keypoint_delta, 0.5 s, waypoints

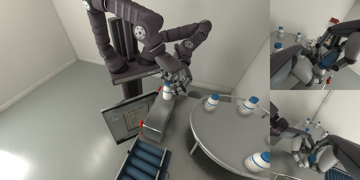R 121 379 431, 0 100 1, 81 1 -58, 18, tips 15 24 139, 25 55 141, 6 58 140, -9 35 58, -23 35 52. L 129 420 428, -73 50 -46, -53 0 85, 36, tips 15 -9 140, 24 -60 141, 6 -61 141, -9 -37 58, -23 -36 52. Camera 1574, -7 69 72, 100 10 0

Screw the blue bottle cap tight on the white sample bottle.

R499500501530501499472500498t504530490i495484493m500485493r500500500l500500500 L502500500508499487492499513t503466493i497518493m499515493r500500500l500500500
